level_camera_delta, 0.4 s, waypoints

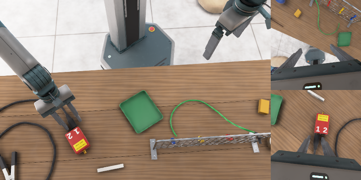R -260 896 237, 23 92 -32, -82 0 -58, 48. L 278 625 426, 0 100 0, -79 0 -61, 128. Camera 922, -1 92 39, 100 1 0

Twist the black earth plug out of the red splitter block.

R501504498500500500500 L500500500500500500500
